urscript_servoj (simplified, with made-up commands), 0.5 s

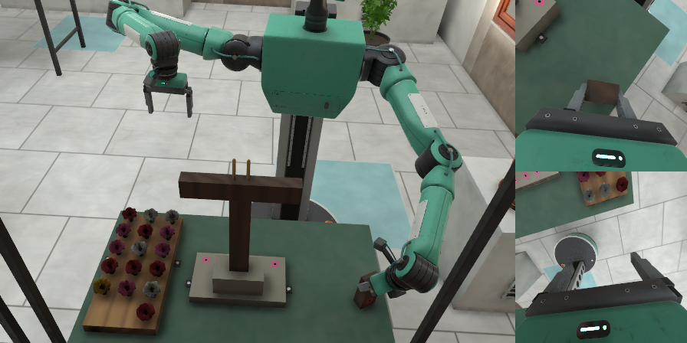R joints 12 102 6 131 -69 96 -139, 363 -412 1162, 0 0 -100, 0 -100 0, 110. L joints 73 22 -77 42 -81 101 -127, 702 223 895, -42 -27 -87, -54 84 0, 52. Torso joints 677. Base. Camera 1400 -43 1845, -76 -7 -65, -12 99 4
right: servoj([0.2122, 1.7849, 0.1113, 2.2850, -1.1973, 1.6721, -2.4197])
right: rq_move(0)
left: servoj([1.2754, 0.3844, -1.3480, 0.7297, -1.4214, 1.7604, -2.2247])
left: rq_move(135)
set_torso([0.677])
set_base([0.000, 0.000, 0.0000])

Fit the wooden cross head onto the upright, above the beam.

right: servoj([0.2151, 1.7833, 0.1097, 2.2857, -1.1977, 1.6736, -2.4191])
left: servoj([1.3196, 0.4191, -1.3228, 0.8074, -1.3904, 1.7954, -2.1067])
left: rq_move(158)
